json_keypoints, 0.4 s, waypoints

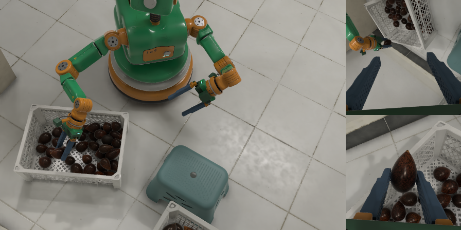R 444 -465 220, 46 -55 -70, -88 -38 -27, 42. L 418 5 383, 0 -81 -59, 50 51 -70, 80. Camera 1028 -263 1596, -42 17 -89, 25 97 7
{"right": {"points": [388.8, -399.3, 304.0, 470.9, -453.2, 228.3, 416.2, -477.1, 211.4]}, "left": {"points": [418.2, 101.8, 453.7, 443.2, 30.0, 348.3, 393.2, -20.7, 418.2]}}

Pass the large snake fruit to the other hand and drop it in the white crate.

{"right": {"points": [389.8, -423.5, 224.7, 451.4, -489.5, 140.2, 396.6, -512.9, 139.5]}, "left": {"points": [417.9, 102.3, 453.9, 442.9, 30.3, 348.7, 392.7, -20.2, 418.5]}}
